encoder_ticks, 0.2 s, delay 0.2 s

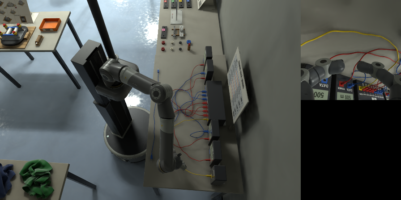R joints 5 77 -46 78 -75 -90 -24, 623 -221 93, 11 45 -89, -91 40 9, 21, tips 0 -23 158, 30 125 157, 0 21 160, -30 124 158. Torso joints 918. Base. Camera 731 -588 1507, -30 42 -86, 89 45 -8
2105,2921,1528,2933,1193,1026,1780,21,0,-23,158,30,125,157,0,21,160,-30,124,158,918,0,0,2048

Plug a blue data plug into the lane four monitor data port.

2070,2921,1497,3010,1155,981,1605,21,0,-23,158,30,125,157,0,21,160,-30,125,157,918,0,0,2048
